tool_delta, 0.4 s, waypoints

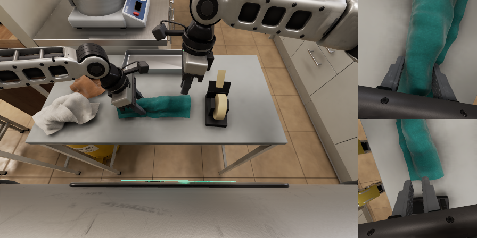R 17 337 283, -17 98 -9, 0 9 100, 16. L -128 435 284, 31 95 4, 14 0 -99, 42. Base. Head 0 62. Camera 1253, 0 88 47, 100 0 0

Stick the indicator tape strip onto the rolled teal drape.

L500500501500500500495 B500500500 E501499
